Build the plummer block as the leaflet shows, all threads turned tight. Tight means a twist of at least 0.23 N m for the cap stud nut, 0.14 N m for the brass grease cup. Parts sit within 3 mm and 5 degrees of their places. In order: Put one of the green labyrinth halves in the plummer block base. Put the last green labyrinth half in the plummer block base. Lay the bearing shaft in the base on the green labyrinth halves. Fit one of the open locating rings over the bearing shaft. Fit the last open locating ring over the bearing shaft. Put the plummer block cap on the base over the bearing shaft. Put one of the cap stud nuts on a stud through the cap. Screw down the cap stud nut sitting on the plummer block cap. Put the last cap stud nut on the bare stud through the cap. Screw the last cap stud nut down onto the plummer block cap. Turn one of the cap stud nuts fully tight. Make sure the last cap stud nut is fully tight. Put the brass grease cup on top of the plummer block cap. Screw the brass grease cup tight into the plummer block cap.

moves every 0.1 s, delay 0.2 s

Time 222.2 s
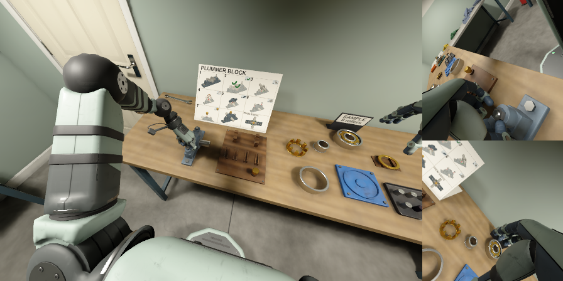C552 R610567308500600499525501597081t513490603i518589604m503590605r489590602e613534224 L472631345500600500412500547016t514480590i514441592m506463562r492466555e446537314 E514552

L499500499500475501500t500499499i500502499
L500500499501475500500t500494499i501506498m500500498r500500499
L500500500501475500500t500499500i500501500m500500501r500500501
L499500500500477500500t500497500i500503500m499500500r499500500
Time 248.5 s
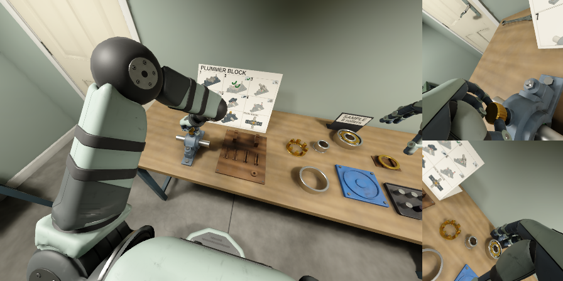C552 R610567308500600499525501597081t513490603i518589604m503590605r489590602e613534223 L476621360500600500582500443013t515478590i515443591m506463559r492466553e469529304 E514552

L498500499500559499500r500500498
L498499499500559499500t500488495i502514494m500500498r500500498
L499499500501557498500t500489495i501513494m500500498r500500498
L500499500501555498500i501512495m500500498r500499498
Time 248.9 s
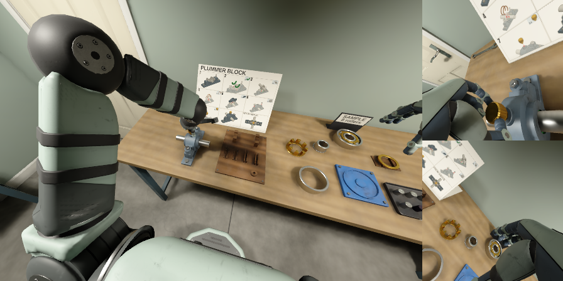C552 R610567308500600499524501597081t513490603i518589604m503590605r489590602e613534224 L476621360499600499532500405013t515478591i516442591m506463556r492466551e454522302 E514552

L499498500501556499500t500490496i502511496m500499498
L500498500501559499500t500491496
L500498500501560499500i501510496r500499499
L500498500501561499500t500492497
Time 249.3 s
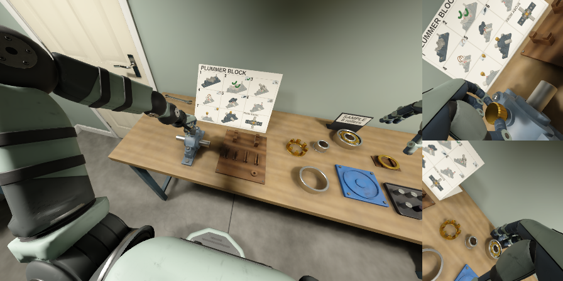C552 R610567308500600499524501597081t513490603i518589604m503590605r489590602e613534224 L476621360499600499454499411013t515478591i515443591m506463553r492466548e429524301 E514552

L500498500501562499500i502509497
L500498500500559499500t500494498i501507498r500499499
L500498500500539499500t500498499i501503499r499500500
L500498499500513500500t499500500i500500499r500501500
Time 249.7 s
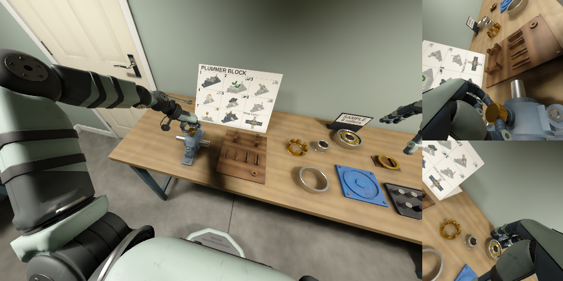C552 R610567309500600499525501597081t513490603i518589604m503590605r489590602e613534224 L476621361500600500402500479014t515479591i514443592m506462553r492465547e424533306 E514552

L499498499501480500500t499501500i500499500r500501501
L499499499500454500500t499501500e481486482
L499499499500441500500t499501500i499499500
L499499498500439501500t500503500i499497500
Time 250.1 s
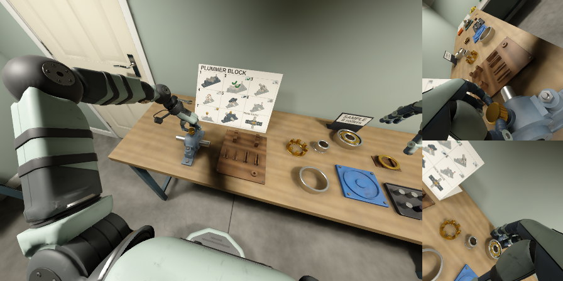C552 R610567308500600499525501597081t513490603i518589604m503590605r489590602e613534223 L476621360500600500400500502015t515479591i514442592m506462553r492465547e426535308 E514552

L499500499500440501500t500504499i499496499
L499500499500441501500t500503499
L499500499500443501500t500501500m500500501r500500501
L500500499500445500500m500501505r500501504
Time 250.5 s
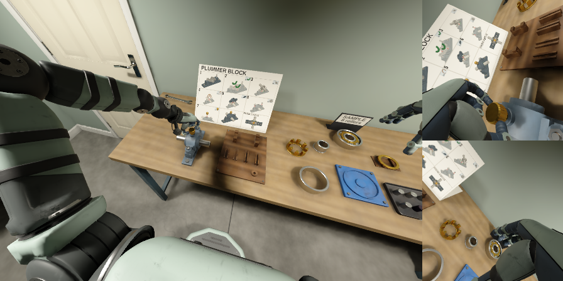C552 R610566309500600499525501597081t513490603i518589604m503590605r489590602e614534224 L476621360500600500426499433018t514481591i514440592m506462553r492465548e425527302 E514552

L500500499500444500500t500496500i501504500m500501510r500501508
L499500499500442501500t500495500e564504506
L499500499500439501500t500495500i501505501r500500504
L499500499500438501500i500504500
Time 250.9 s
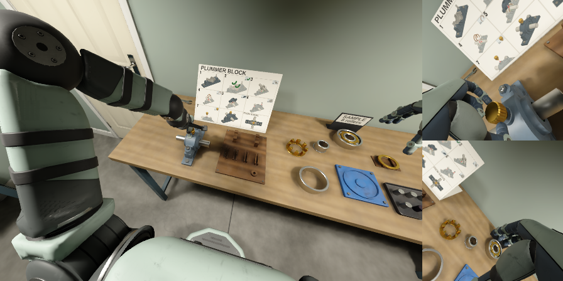C552 R610567309500600499525501597081t513490603i518589604m503590605r489590602e613534224 L476621360500600499508499400020t514483591i514438591m506463557r492466552e446521301 E514552

L500500498501451500500t500501500i499500500
L500500498501475500500t501495498i501507497m500500499r500500499
L498500499500507500500t502487495i503514493m500500497r500500497
L497500499499536500500t502482492i504519490
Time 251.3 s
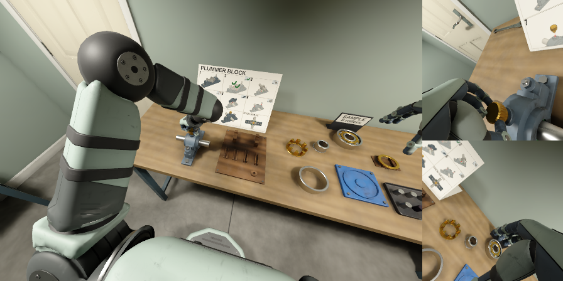C552 R610567309500600499525501597081t513490603i518589604m503590605r489590602e613534224 L476621360500600500578500438015t514479591i514441592m506463563r492466556e467528304 E514552

L497499499500554499500t501484493i503516491m500500497
L498499499500559499500t501483493i503517492m500500497r500500498
L499498499500558499500t500485494i503516493r500500498
L499498500501556499500t500487494i502515493m500500497r500500498
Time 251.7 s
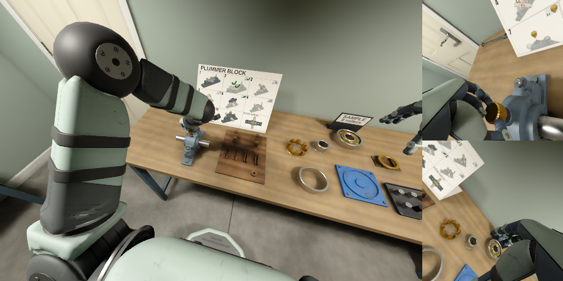C552 R610567308500600499525501597081t513490603i518589604m503590605r489590602e613534224 L476621360500600499549500413013t515478590i514443591m506463560r492466553e459523302 E514552

L500498500501555499500t501488495i500514494r500500498e435512500
L500498500501557499500t501489495i501512495m500500497r500500498
L500498500500559499500t500491496i501511496r500500498
L500497500501560499500t500492496i501509496m500500498r500499498
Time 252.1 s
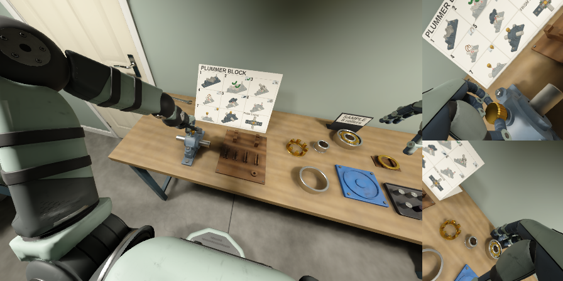C552 R610567308500600499524501597081t513490603i518589604m503590605r489590602e613534223 L476621360500600499480499402013t515478591i515443592m506463557r492466551e434523301 E514552

L500497500501561499500t500493497m500499498
L500498500501561499500t500494497i501507497
L500498500501558499500t500496498i501505498
L500498499501537499500t500498499i500502499m500501501
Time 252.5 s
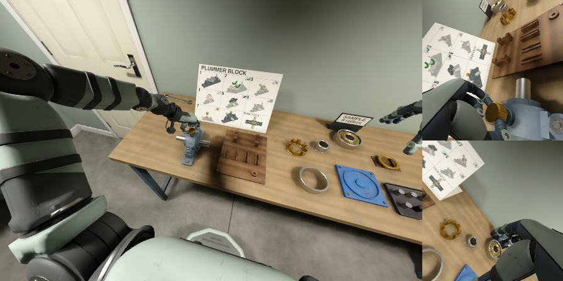C552 R610567308500600499524501597081t513490603i518589604m503590605r489590602e614534223 L476621360499600499408499460013t515478591i514443592m506463554r492466548e422531304 E514552

L500498499500509500500t499500500i500499500
L499498499500476500500t499500500
L499498499500452500500t499501500i500499500
L499499498500441501500t500501500i500499500
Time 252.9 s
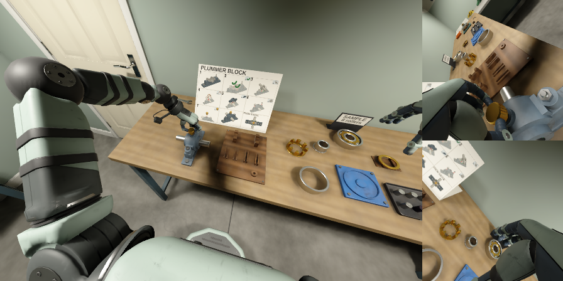C552 R610567308500600499525501597081t513490603i518589604m503590605r489590602e613534223 L476621360500600500401500511014t515479591i514442592m506463554r492465548e427537310 E514552

L499500498499440501500t500504500i499497500e498483484
L499501499499440501500t500504500i499496500
L499501499500441501500t500503500
L499500499500443501500m500500503r500501503
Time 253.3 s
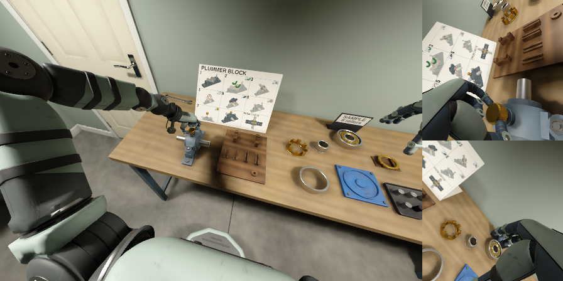C552 R610566308500600499525501597081t513490603i518589604m503590605r489590602e614534224 L477621361500600500414500448016t514480591i514441592m506463554r492465548e423529302 E514552

L499499499501446500500t499499499i500501499m500500508r500501507
L500500498500445500500t500495499i501505499r500501507
L500500498500443501500t500494499i501506499
L499500499500441501500
